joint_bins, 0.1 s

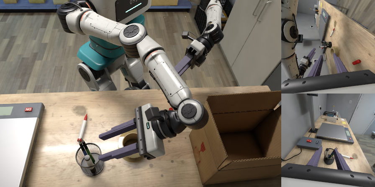R joints 100 -7 107 34 15 104 101, 487 -495 204, -57 -62 -54, -73 69 -1, 50. L joints 80 22 -80 87 -52 41 -133, 466 -161 175, -9 -93 -36, -13 37 -92, 44. Torso joints 323. Camera 694 -613 748, -37 48 -80, 76 65 4

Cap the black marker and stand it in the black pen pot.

done
